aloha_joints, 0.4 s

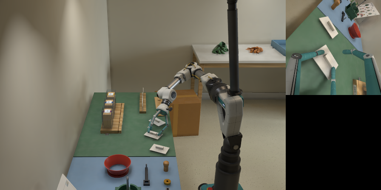R joints 77 88 -87 129 -86 24 -141, 488 -151 40, 51 63 -59, 86 -32 40, 71, tips 0 -41 200, 36 21 199, -36 21 200. Torso joints 237. Base. Camera 808 1618 1156, -13 -89 -43, -99 14 0
[1.336, 1.542, -1.517, 2.257, -1.500, 0.412, -2.453, 0.41, 0.000, -0.041, 0.200, 0.036, 0.021, 0.199, -0.036, 0.021, 0.200, 0.237, 0.000, 0.000, 0.000]

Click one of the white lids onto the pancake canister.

[1.336, 1.541, -1.518, 2.257, -1.506, 0.412, -2.449, 0.27, 0.000, -0.028, 0.200, 0.026, 0.015, 0.199, -0.026, 0.015, 0.200, 0.237, 0.000, 0.000, 0.000]
